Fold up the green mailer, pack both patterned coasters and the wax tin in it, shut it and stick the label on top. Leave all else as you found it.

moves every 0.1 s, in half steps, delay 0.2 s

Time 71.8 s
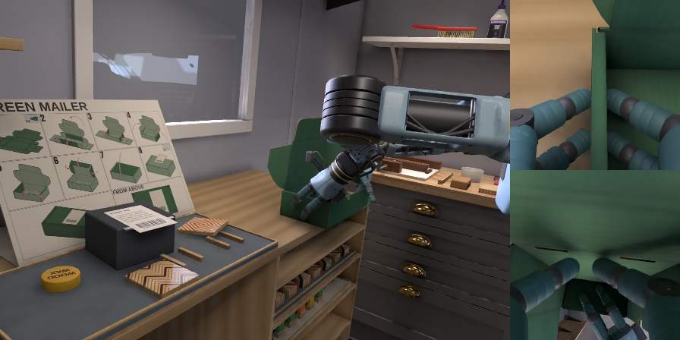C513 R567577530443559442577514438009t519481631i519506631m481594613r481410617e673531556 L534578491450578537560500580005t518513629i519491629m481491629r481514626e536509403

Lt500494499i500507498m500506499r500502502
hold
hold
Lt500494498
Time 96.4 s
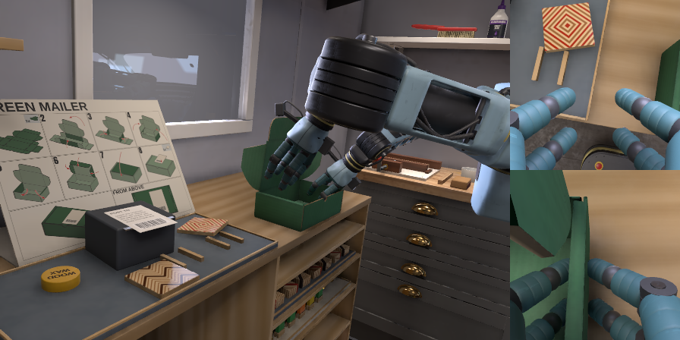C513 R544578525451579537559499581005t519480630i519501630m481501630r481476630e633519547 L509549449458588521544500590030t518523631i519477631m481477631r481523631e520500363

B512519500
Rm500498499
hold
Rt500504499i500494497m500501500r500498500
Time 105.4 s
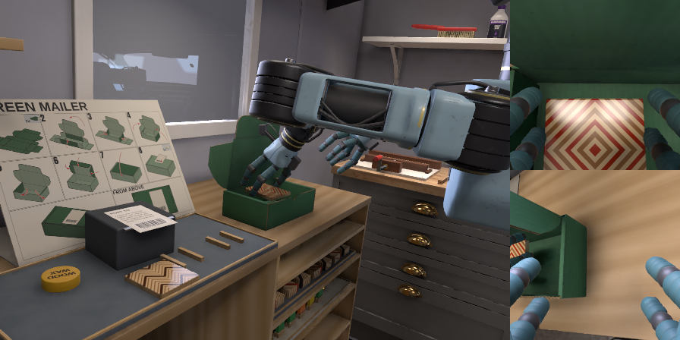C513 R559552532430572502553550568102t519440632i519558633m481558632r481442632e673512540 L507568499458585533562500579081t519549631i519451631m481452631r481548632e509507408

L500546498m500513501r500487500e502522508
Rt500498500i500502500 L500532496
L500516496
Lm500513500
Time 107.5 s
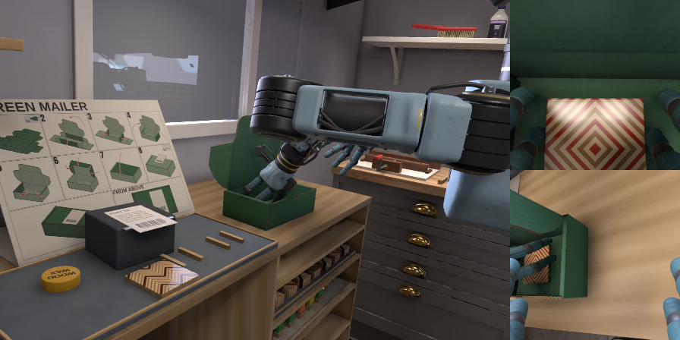C513 R559551532430571502553550568112t519434631i519567631m481566631r481434631e673512540 L507578499458585533562500579097t518557631i519444631m481451633r481550633e510511410

Lm500493499r500507499
Lm500493499r500506499
Lm500495498r500505499
Lr500504499
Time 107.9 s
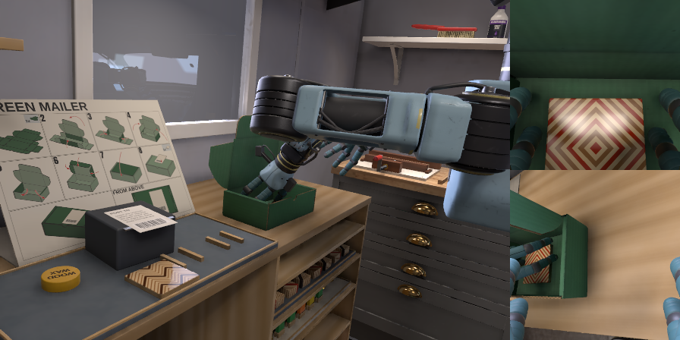C513 R559551532430571502553550568112t519434631i519567631m481566631r481434631e673512540 L507578499458585533562500579099t518558631i519443631m481445633r481555632e510511410

Lr500503499
Lm500501500r500502499
hold
Lr500500499
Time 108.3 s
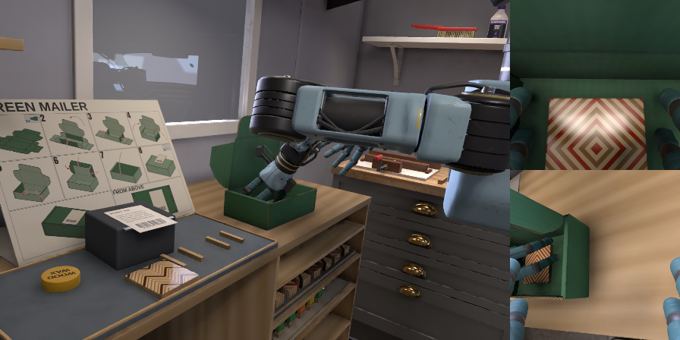C513 R559551532430571502553550568112t519434631i519567631m481566631r481434631e673512540 L507579499458585533562500579099t518558631i519443631m481440631r481560631e510511410

L500492498r500499500
L502480498m500501500r500498500
L504450496
L506408492
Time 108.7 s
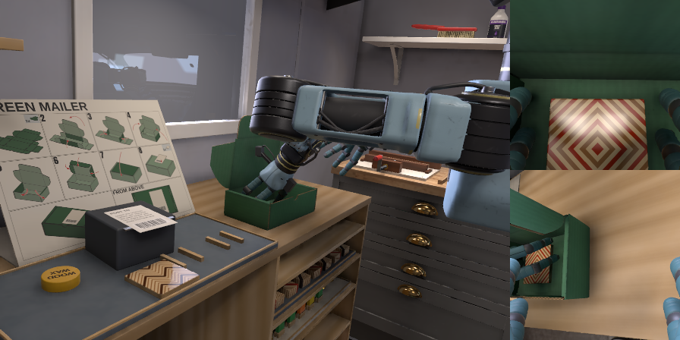C513 R559551532430571502553550568112t519434631i519567631m481566631r481434631e673512540 L507578499458585533562500579099t518558631i519443631m481441631r481560631e510511410

L509384477500498500500
L512390455500494500500
L512420423500488500500
L508456389500482500500
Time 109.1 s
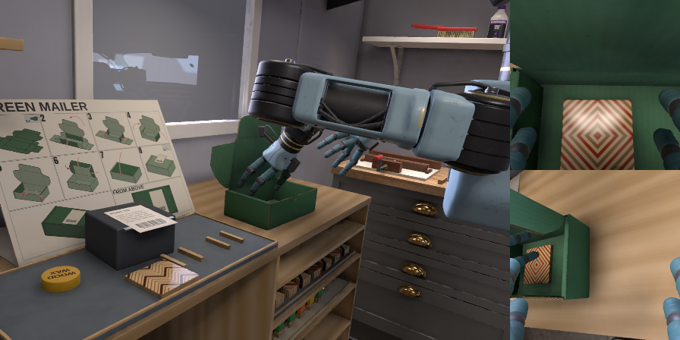C513 R559551532430571502553550568112t519434631i519567631m481566631r481434631e673512540 L508561496458585533561500579099t518558631i519443631m481442631r481558631e509503405

L497484364498484500500
L484500353498492498500
L470508351498500498500e496504350
L460512352498508500500
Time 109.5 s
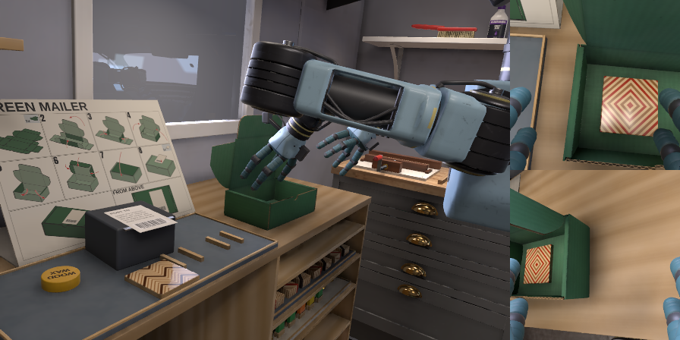C513 R559551532430571502553550568112t519434631i519567631m481566631r481434631e673512540 L508556479455584530555500584099t518558631i519443631m481442631r481558631e506500394

L452516354498510500500
L448522359498512500500
L443532365
L439540369
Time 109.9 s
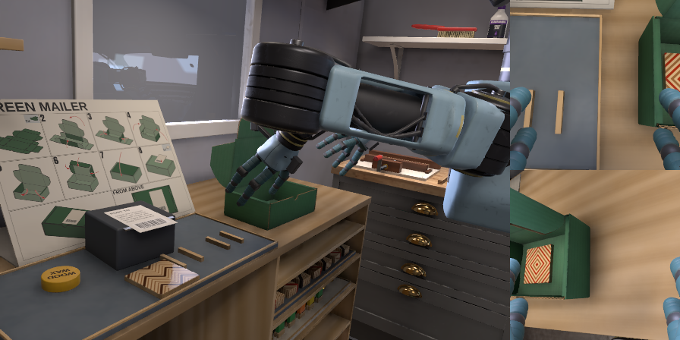C513 R559551532430571502553550568112t519434631i519567631m481566631r481434631e673512540 L501558454457584532558500581099t518558631i519443631m481442631r481558631e507502366

L433544371
L429544374498500500500
L425538376
L419530378
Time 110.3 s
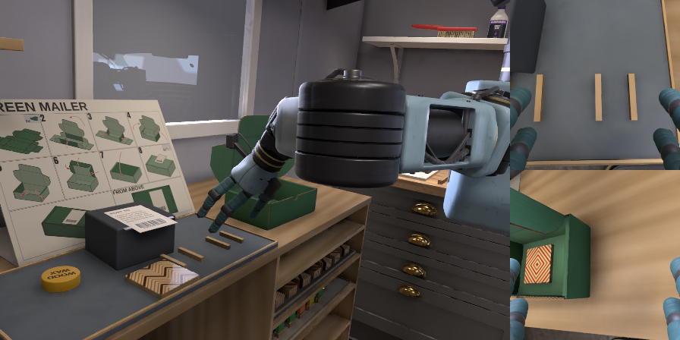C513 R558551532430571502553550568112t519434631i519567631m481566631r481434631e673512540 L488565429458585533561500579099t518558631i519443631m481442631r481558631e523511335

L413520378
L411514381500500500500
L427508402e539510478
L457504440
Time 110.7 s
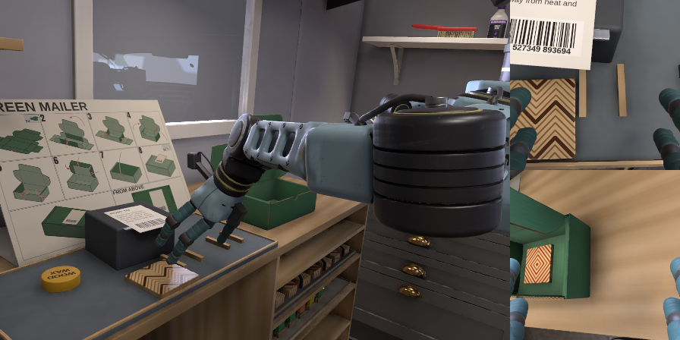C513 R558551531430571502553550568112t519434631i519567631m481566631r481434631e673512540 L473570408458585533561500579099t518558631i519443631m481442631r481558631e536514325

hold
hold
hold
hold
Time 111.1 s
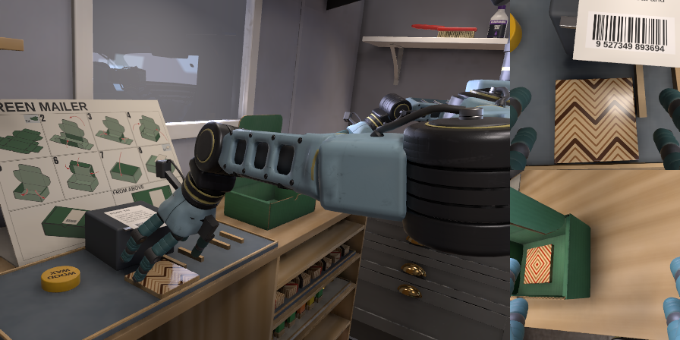C513 R558551531430572502553550568112t519434631i519567631m481566631r481434631e673512540 L467571400458585533561499579099t518558631i519443631m481442631r481558631e539515323

L502498500
L500500500
L498516502500496500500
L496530506500492500500
L498538506
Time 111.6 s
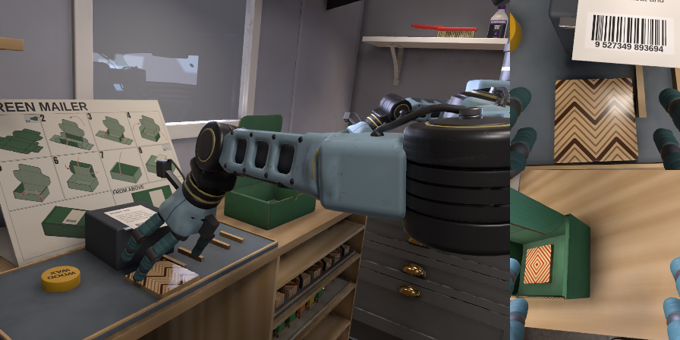C513 R558551531430572502553550568112t519434631i519567631m481566631r481434631e673512540 L467571400458585532561500579099t518558631i519443631m481442631r481558631e538515323

L500532504
L502520500
L502508498
hold
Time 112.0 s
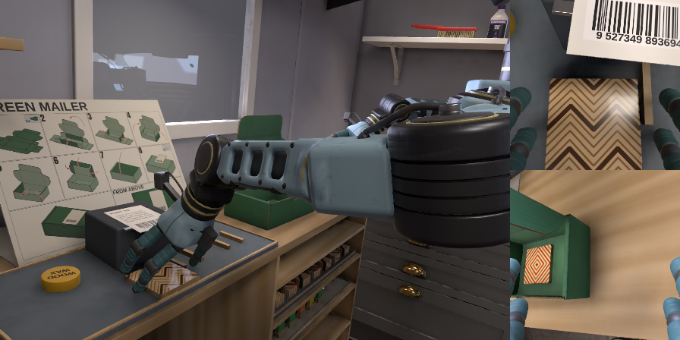C513 R558551532430572502553550568112t519434631i519567631m481566631r481434631e673512540 L467576401457585531558500581099t518558631i519443631m481442631r481558631e536515325

hold
hold
L502500500500498500500t500489500i500512500m500512500r500488500
hold
Lt500492500i500507500m500508500r500492500
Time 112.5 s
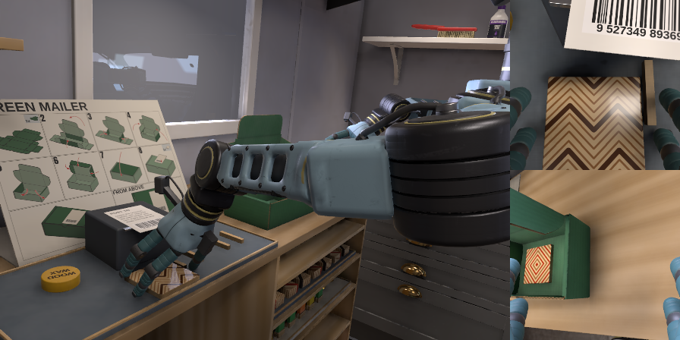C513 R558551532430572502553550568112t519434631i519567631m481566631r481434631e673512540 L467577401457585531558500581099t518558631i519443631m481442631r481558631e536515325

Li500506501m500507501r500492501
Lt500493500i500512500m500514501r500486501
Lt500488500i500519500m500521500r500479500
hold
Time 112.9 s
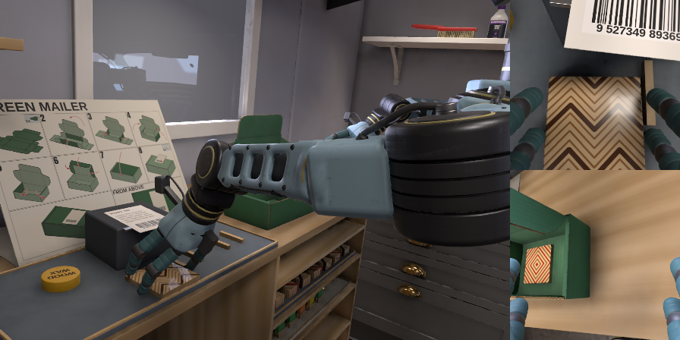C513 R558551532430572502553550568112t519434631i519567631m481566631r481434631e673512540 L467577401457585530558500582079t519548631i519452631m481449631r481550631e536515325

Lt500503500i500494500m500503500r500497500
L502494498m500503500
L502480498m500504500r500496500
L506468502i500493499m500505500
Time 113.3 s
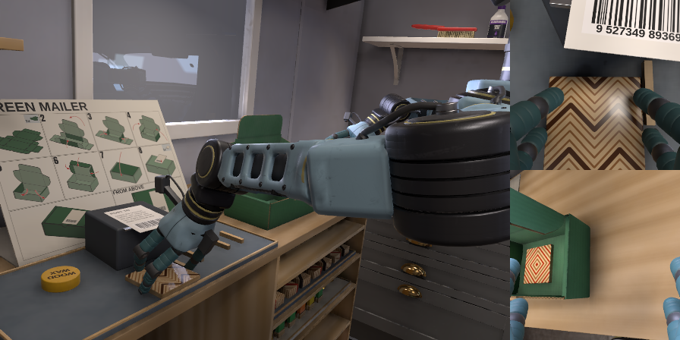C513 R558551532430572502553550568112t519434631i519567631m481566631r481434631e673512540 L467577401457585530558500582054t519538632i519467632m481452631r481548631e536515325

L515462511i500497499m500506500r500494500
L534468532m500507500
L553476561r500493500
L569486582m500505500r500498500
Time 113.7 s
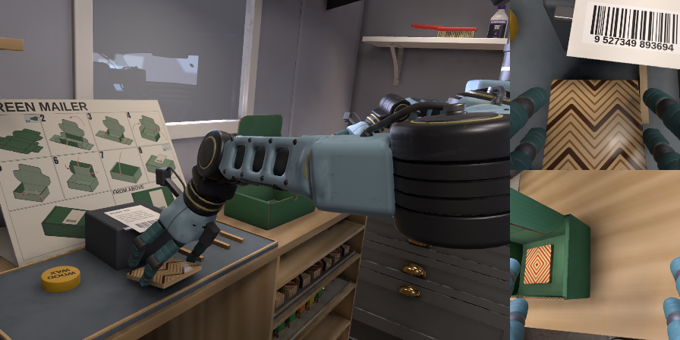C513 R558551531430572502553550568112t519434631i519567631m481566631r481434631e673512540 L468573402457585530558500582074t519545632i519455631m481451631r481549631e537515324

L577490592m500499500r500501500
L577484594r500502500
L575474598
L569460600
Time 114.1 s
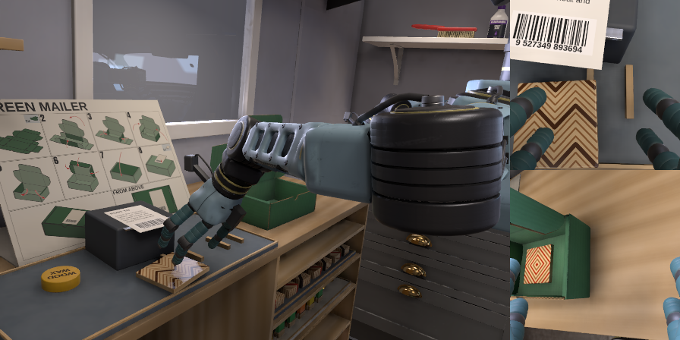C513 R558551532430572502553550568112t519434631i519567631m481566631r481434631e673512540 L479570416456585530557500582074t519545631i519454631m481456631r481544631e530513329

Re500502500 L564448605r500501500e425466586
L558442611
L552442615500500500500
L549452622500496500500
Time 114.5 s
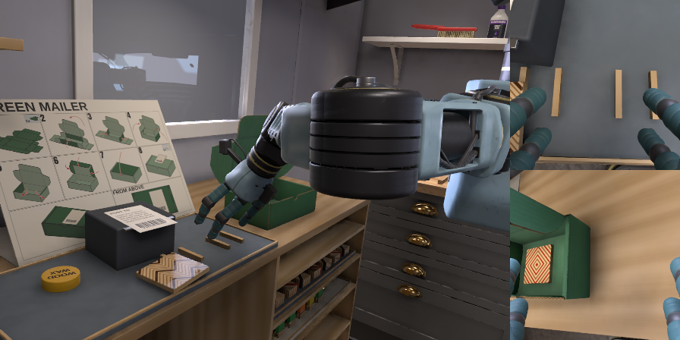C513 R558551531430572502554550568112t519434631i519567631m481566631r481434631e673512540 L491563434457585530557500582074t519545631i519454631m481455631r481545631e517508343

L547466628502494500500
L543476632502492500500e460466656
L541486634502494500500e476472655
L541494636502500500500e492480653
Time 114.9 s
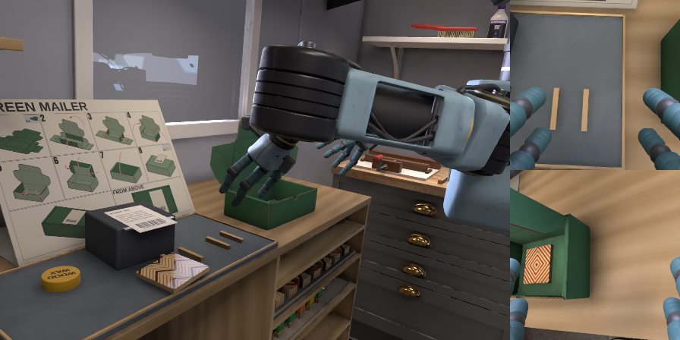C513 R558551532430572502554550568112t519434631i519567631m481566631r481434631e673512540 L499555455456585529555500584074t519545631i519454631m481455631r481545631e507501368

L541504634502506500500
L543512634502514500500
L543518630502520500500
L538518606502520500500
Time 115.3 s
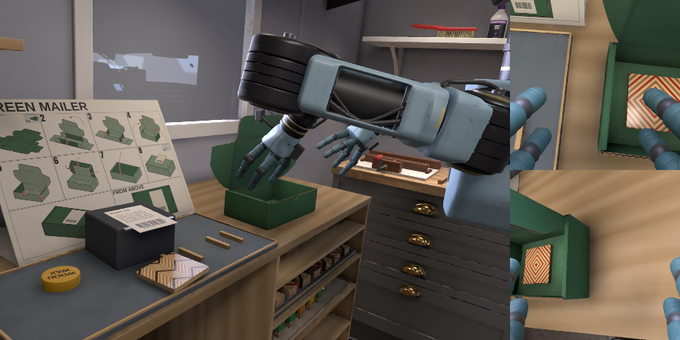C513 R559551532430572502554550568112t519434631i519567631m481566631r481434631e673512540 L505554476456585528554501584074t519545631i519454631m481455631r481545631e506498388

L523510563
hold
hold
hold
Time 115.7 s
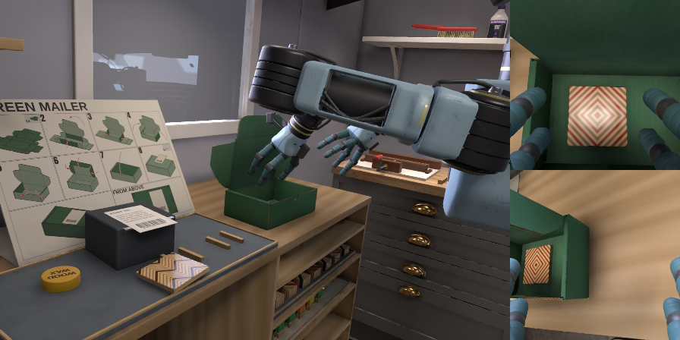C513 R559552532430572502553550568112t519434631i519567631m481566631r481434631e673512540 L512557496459585532562501578074t519545631i519454631m481455631r481545631e510500407

hold
hold
hold
L498500496
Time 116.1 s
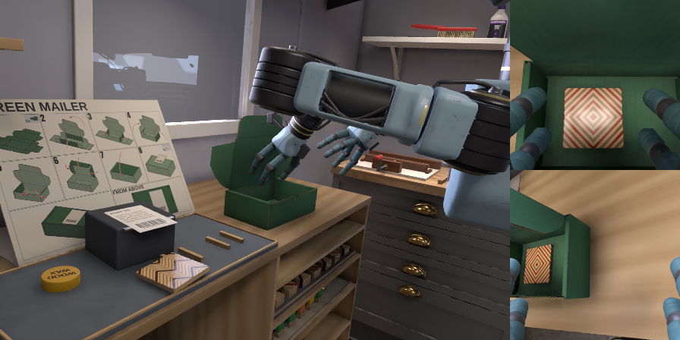C513 R559551532430571502553550568112t519434631i519567631m481566631r481434631e673512540 L512557496459585533562500578074t519545631i519454631m481455631r481545631e509501406

hold
L498498496
hold
L500498498
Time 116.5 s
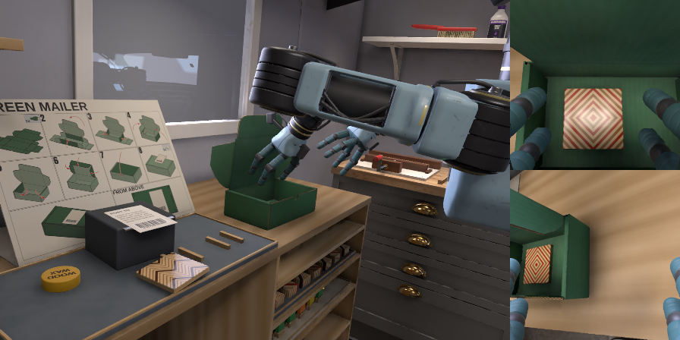C513 R559551532430571502553550568112t519434631i519567631m481566631r481434631e673512540 L512557496459585533563500578074t519545631i519454631m481455631r481545631e509501406

hold
L499498490t500506499i500494500m500493500r500506500
L489494449500492502500t500513499i500487500m500487500r500513500
L479488399500482500500t500512500i500488500
L469488363502478500500
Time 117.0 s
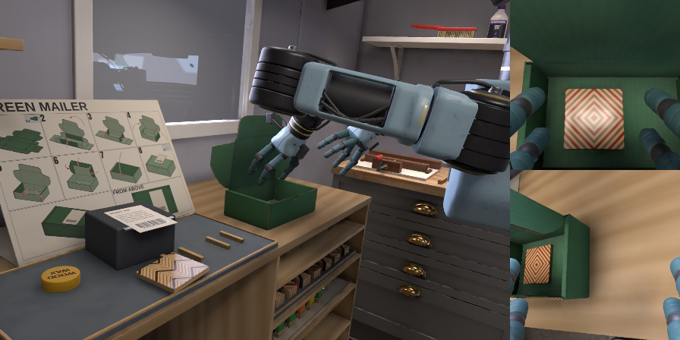C513 R559551532430571502553550568112t519434631i519567631m481566631r481434631e673512540 L512557495459585533562500578079t519548631i519452631m481452631r481547631e509501406

L464492350502482498500e483496363
R500498496 L462500348502490498500e494504346
L460508350502496496500e509512335
L456516352504502496500
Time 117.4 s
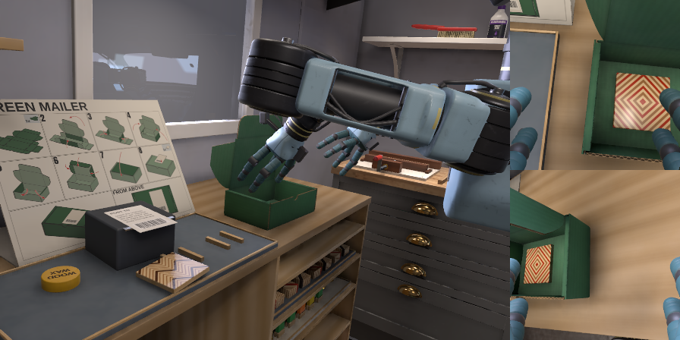C513 R559551532430571502553550568112t519434631i519567631m481566631r481434631e673512540 L506555473455584530554498584099t518558631i519442631m481443631r481558631e506500388

L452524356
L446534361502502498500
L443544365
L437548369
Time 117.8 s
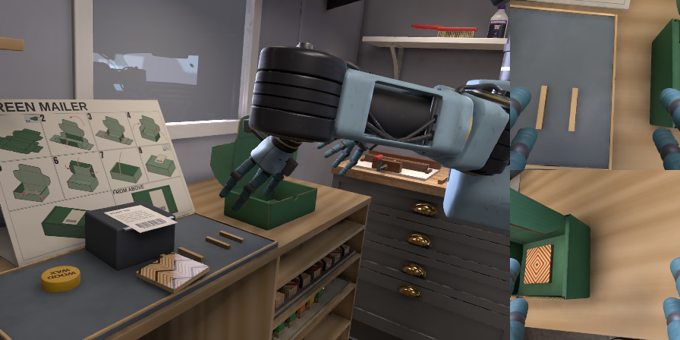C513 R558551532430571502553550568112t519434631i519567631m481566631r481434631e673512540 L497559446458584533555495584100t518558631i519442631m481442631r481558631e512506352

L431548372
L423538376
L417530378
L411520381500500500500
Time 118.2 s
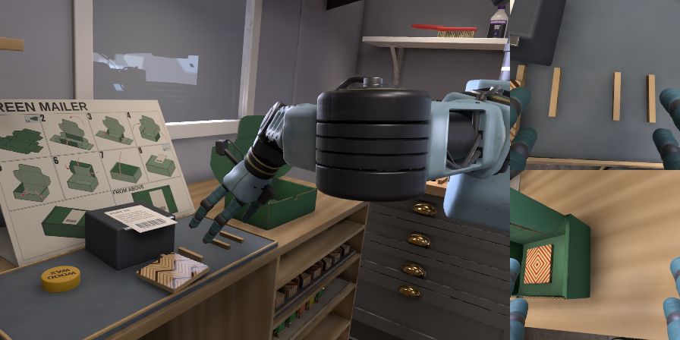C513 R558551532430571502553550568112t519434631i519567631m481566631r481434631e673512540 L486566426458585533555495584100t518558631i519442631m481442631r481558631e523511335

L412516387e554516465
L438508421e531512480
L470504460
hold
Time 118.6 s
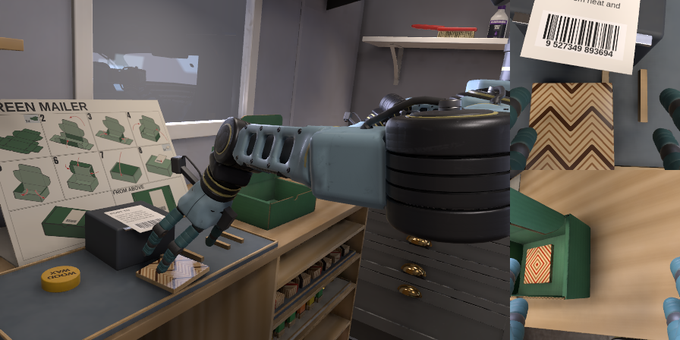C513 R558551531430571502553550568112t519434631i519567631m481566631r481434631e673512540 L471570406459585533555494583100t518558631i519442631m481442631r481558631e536514325

hold
hold
hold
hold
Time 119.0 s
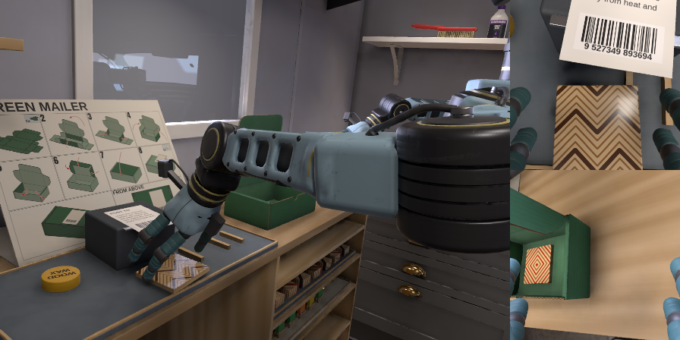C513 R558551532430572502553550568112t519434631i519567631m481566631r481434631e673512540 L469571403458585533555494583100t518558631i519442631m481442631r481558631e538515324

hold
L504498502
hold
hold
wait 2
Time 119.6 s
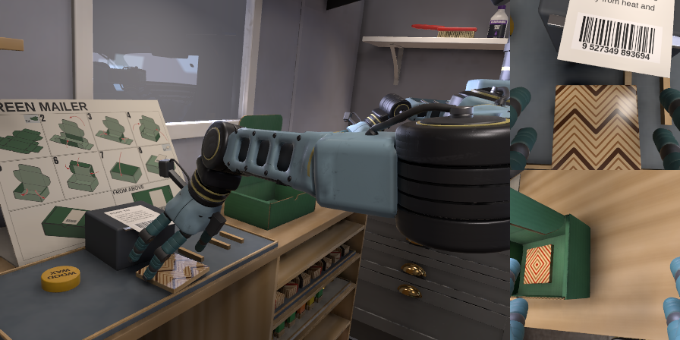C513 R558551532430572502553550568112t519434631i519567631m481566631r481434631e673512540 L469571403458585533555495583100t518558631i519442631m481442631r481558631e537515324

L496512504t500498500i500504501m500504501r500496501
L493526510500498500500t500494501i500511502m500511502r500489502
L493534510t500498500i500504501m500504501r500496501
L496530506t500494501i500510501m500511501r500490501
L500518502t500502499i500495499m500495499r500505499
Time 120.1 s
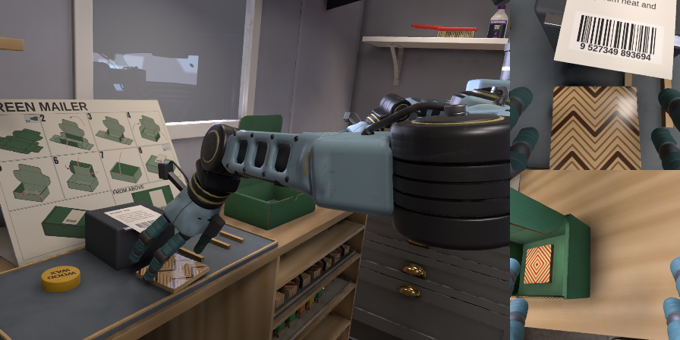C513 R558551531430572502553550568112t519434631i519567631m481566631r481434631e673512540 L468573405458585533554495584091t518555632i519447632m481448632r481553632e535515325

hold
hold
L502502498i500497499m500494499
Lm500495499
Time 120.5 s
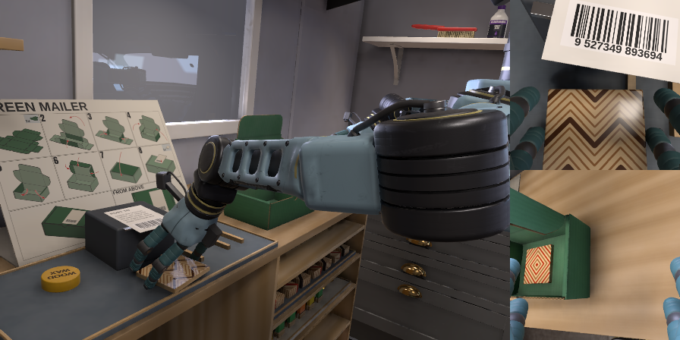C513 R558551532430571502553550568112t519434631i519567631m481566631r481434631e673512540 L468576405458585532554495584093t518555631i519446632m481447632r481554632e534514326

Lt500495500i500505499m500503499r500495499
Li500510500m500509500r500490500
Lt500494500i500505500m500510500
L502500500t500495500i500505500m500506500r500495500
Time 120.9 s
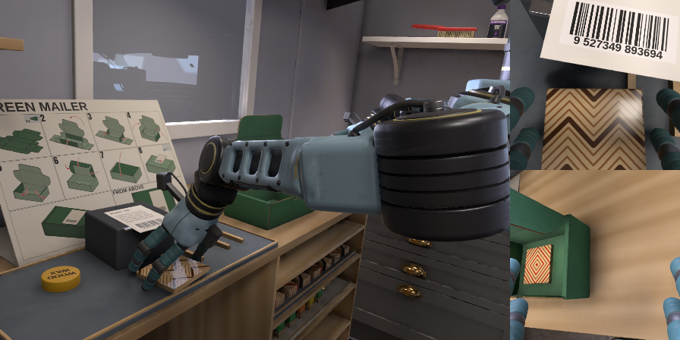C513 R558551532430572502553550568112t519434631i519567631m481566631r481434631e673512540 L468576405458585532554495584091t519554631i519446631m481445631r481554631e534514326

Lt500494500i500504500m500506500r500497500
Lt500497500m500505501r500496500
Lt500495501i500509501m500511502r500490501
Lt500492501i500515500m500518501r500484500
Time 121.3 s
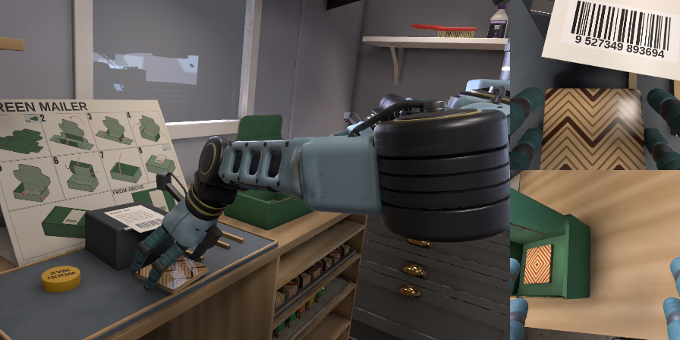C513 R558551532430572502553550568112t519434631i519567631m481566631r481434631e673512540 L468577405458585532554495584077t519547631i519453631m481449630r481548631e534514326

L502498500m500519501r500484500
L502492500t500502499i500495499m500506500r500499499
L506482500t500505499m500506500
L514470499m500507500
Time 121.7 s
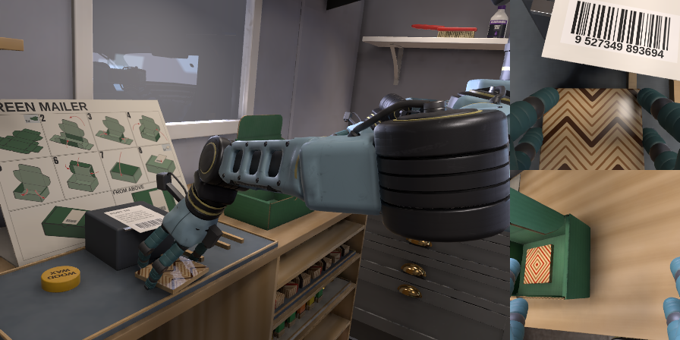C513 R558551532430572502553550568112t519434631i519567631m481566631r481434631e673512540 L468576405458585532554495584059t519540632i519465631m481450631r481547631e534514326

L524464507i500495500m500507500
L544468530m500507500r500495500
L559476559m500507500r500494501
L572484580m500507500r500493501
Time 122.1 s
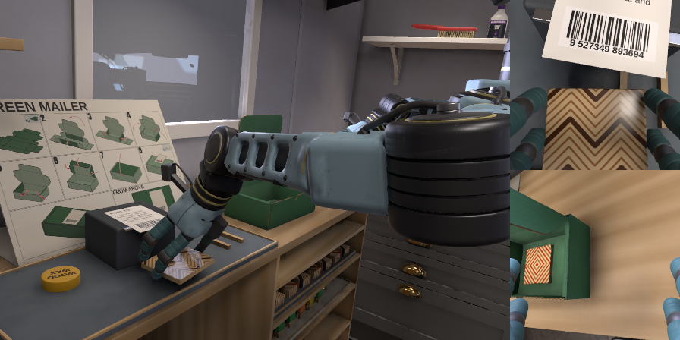C513 R558551531430572502553550568112t519434631i519567631m481566631r481434631e673512540 L471571407458585532554495584074t519545631i519455631m481452631r481550630e536515325

L575486588m500508500r500492501
L575480592r500491501
L571470596m500508501
L564454603r500490501
